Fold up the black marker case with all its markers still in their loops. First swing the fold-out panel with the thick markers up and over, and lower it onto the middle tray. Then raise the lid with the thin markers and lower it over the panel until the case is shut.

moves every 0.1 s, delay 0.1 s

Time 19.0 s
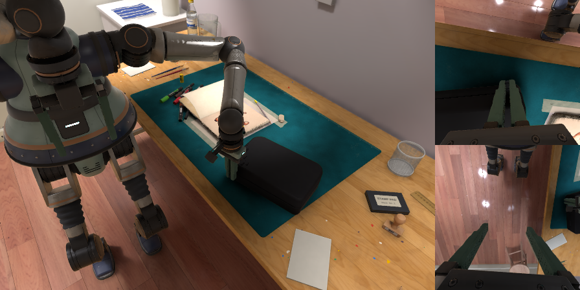C543 R438595352501600500587499550080e368550348 L508685408503600504423500564007e509608475

L501502499500500500529
L501501499500500500540
L501500499499501500540
L499496499499501500540
L498486499500500500535
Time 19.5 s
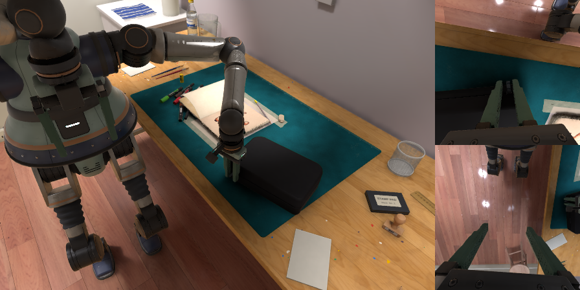C543 R438595351501600500587499550080e368550348 L508685407503600504423500564025e509608475

L497477497
L496468495
L495462495
L496464496
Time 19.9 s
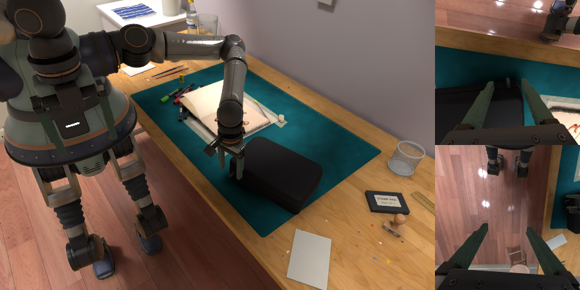C543 R438595351501600500587499550080e368550348 L507676406503600504423500564060e509606475

L497472497
L498485498
hold
hold
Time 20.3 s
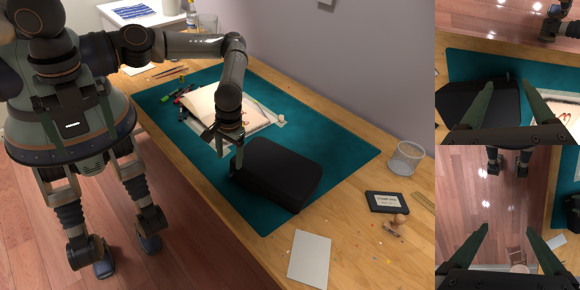C543 R438595351501600500587499550080e368550348 L506664405503600504423500564060e510604474

hold
hold
hold
hold
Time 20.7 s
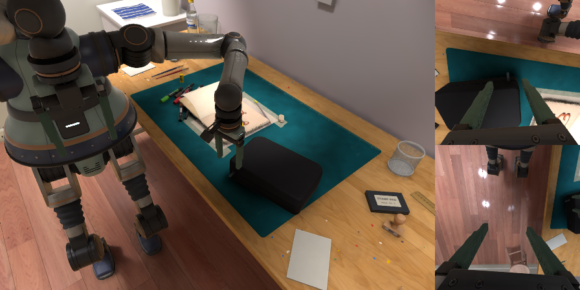C543 R438595351501600500587499550080e368550348 L506664405503600504423500564060e510604474

hold
hold
hold
hold
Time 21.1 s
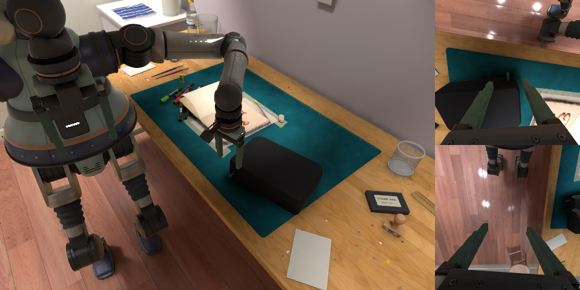C543 R438595351501600500587499550080e368550348 L506664405503600504423500564060e510604474

done
